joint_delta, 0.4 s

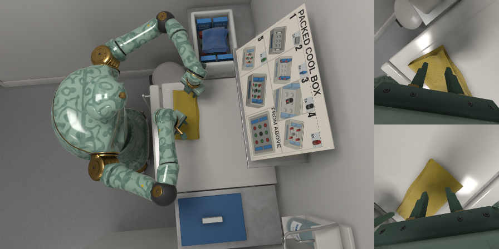R joints 140 25 -103 125 -111 93 -70, 458 -66 73, 30 -1 -95, -61 -77 -19, 41. L joints 120 31 -88 101 -113 118 77, 508 107 67, -10 -3 -99, 70 -71 -4, 41. Torso joints 156. Base. Camera 470 -306 1277, 1 21 -98, 100 -5 0

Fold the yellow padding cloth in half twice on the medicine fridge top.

R511439504498503483391500 L507487478475525491322500
